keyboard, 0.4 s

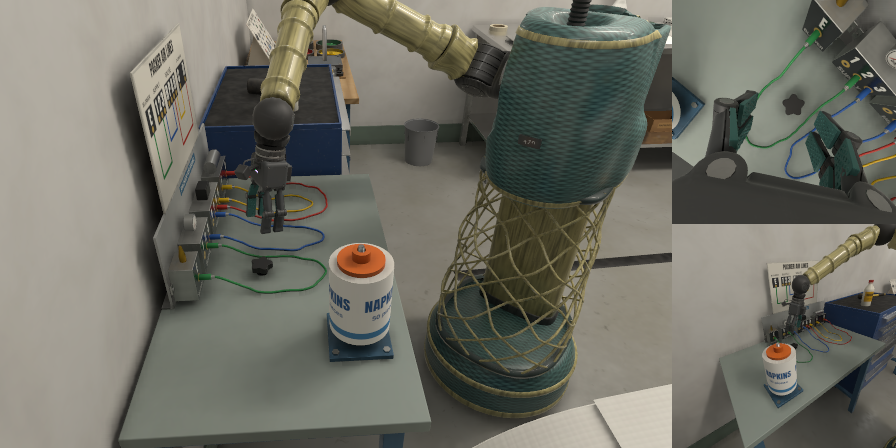R -165 606 923, -15 98 -13, -51 4 86, 74. Base. Camera 1577, 0 56 83, 100 0 0

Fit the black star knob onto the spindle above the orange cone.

> a16 f76 w13 i5 e2 l7
